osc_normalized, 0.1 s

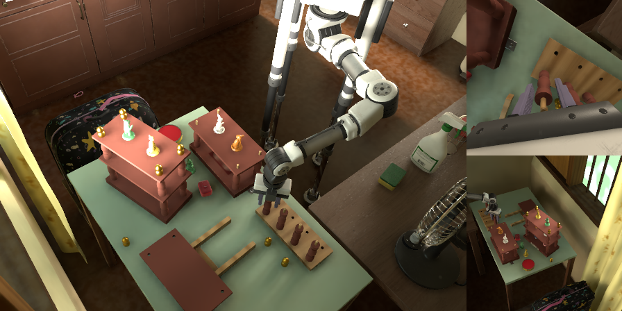R 774 -5 84, 0 -1 -100, -16 99 -1, 42. Base. Camera 1531 67 1276, -59 -16 -79, -33 94 5

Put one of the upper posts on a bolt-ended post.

[0.002, 0.002, -0.006, 0.000, 0.000, 0.000, 0.24, 0.000, 0.000, 0.000]
